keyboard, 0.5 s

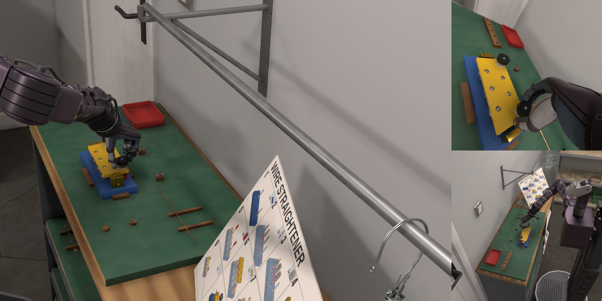R -220 752 1335, 0 100 -1, 54 1 84, 32, tips 13 16 105, 20 61 105, 5 61 105, -8 36 47, -19 35 43. Base. Camera 841, 1 47 88, 100 -3 0

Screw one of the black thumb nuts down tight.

> q31 ring 0 -2 7 little 1 -2 5
